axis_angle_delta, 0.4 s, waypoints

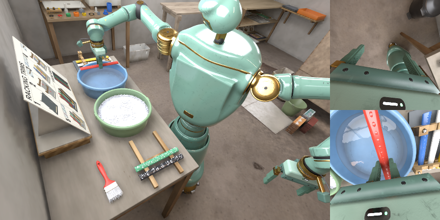R 252 -576 905, 0 1 -100, -35 -94 -1, 23. L 300 470 936, 1 0 -100, 34 -94 0, 110. Base. Camera 818 209 1520, -63 -33 -70, -59 79 15

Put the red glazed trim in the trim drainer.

right position: -4.6 -13.7 -0.3; rotation: -0.99 0.09 -0.05 0.3; gripper: 0.0
left position: 0.0 0.0 0.0
base: 0.0 0.0 0.0
